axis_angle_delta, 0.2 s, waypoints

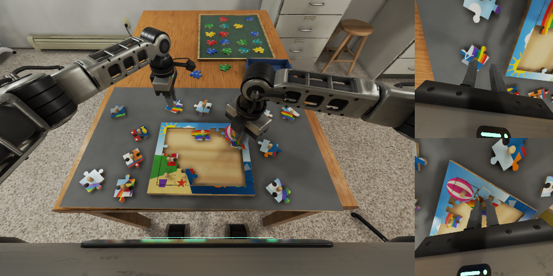R 391 -104 78, 0 0 -100, -75 -66 0, 10. L 559 129 69, -1 -3 -100, -100 10 1, 26. Base. Head 0 57. Camera 110 0 514, 54 0 -84, 0 -100 0

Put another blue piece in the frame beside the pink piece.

right position: -0.3 1.4 -0.2; rotation: 0.00 0.00 1.00 11.0; gripper: 0.0
left position: 1.9 0.4 -0.4; rotation: 0.95 -0.32 0.00 1.6
base: 0.0 0.0 0.0
